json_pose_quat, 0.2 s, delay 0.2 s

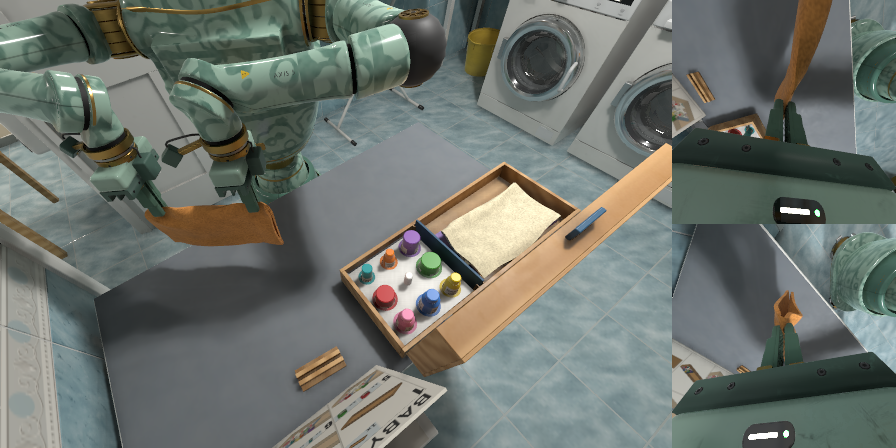R 459 -96 997, 9 1 -100, -100 -4 -9, 5. L 457 87 995, 7 1 -100, -100 -5 -7, 5. Base. Camera 817 285 1422, -58 -8 -81, -2 100 -8
{"right": {"position": [0.459, -0.096, 0.997], "rotation": [0.036, -0.721, 0.691, -0.027], "gripper": 0.005}, "left": {"position": [0.457, 0.087, 0.995], "rotation": [0.027, -0.725, 0.688, -0.025], "gripper": 0.005}, "base": [0.000, 0.000, 0.000]}

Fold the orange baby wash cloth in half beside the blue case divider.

{"right": {"position": [0.445, -0.089, 0.998], "rotation": [0.036, -0.704, 0.709, -0.029], "gripper": 0.000}, "left": {"position": [0.452, 0.094, 0.996], "rotation": [0.034, -0.709, 0.704, -0.028], "gripper": 0.002}}
